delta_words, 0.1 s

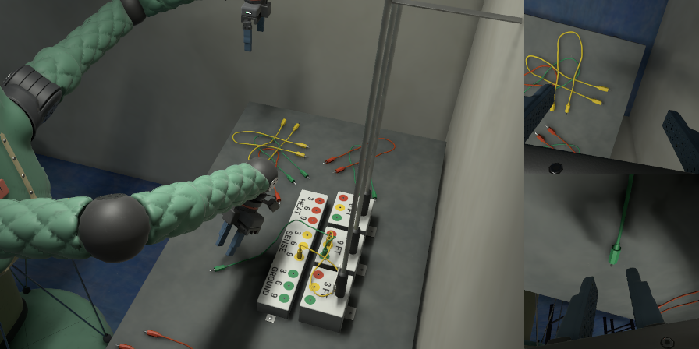R -73 1182 1017, -39 86 -33, 65 1 -76, 30. L -9 947 1631, 0 100 0, 30 0 96, 110. Base. Camera 1249, 1 68 74, 100 -1 0

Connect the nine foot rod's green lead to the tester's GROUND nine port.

R left 3 down 15 near 8 tipnear 1 cw 7 tipleft 2 L right 0 B500500500
